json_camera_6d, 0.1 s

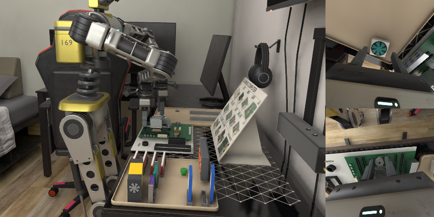R -84 63 1411, -2 97 25, -5 -25 97, 29. L -10 14 1615, -2 97 24, 17 24 -95, 67. Base. Camera 1228, 2 -97 -25
{"right": {"position": [-0.084, 0.063, 1.411], "rotation": [-0.999, -0.008, -0.053, -0.049, -0.250, 0.967], "gripper": 0.029}, "left": {"position": [-0.010, 0.014, 1.615], "rotation": [0.985, -0.021, 0.171, 0.171, 0.242, -0.955], "gripper": 0.067}, "base": [0.000, 0.000, 0.000]}

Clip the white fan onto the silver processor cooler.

{"right": {"position": [-0.084, 0.063, 1.411], "rotation": [-0.872, 0.104, -0.478, -0.488, -0.228, 0.842], "gripper": 0.029}, "left": {"position": [-0.010, 0.014, 1.615], "rotation": [0.985, -0.021, 0.171, 0.171, 0.242, -0.955], "gripper": 0.067}, "base": [0.000, 0.000, 0.000]}
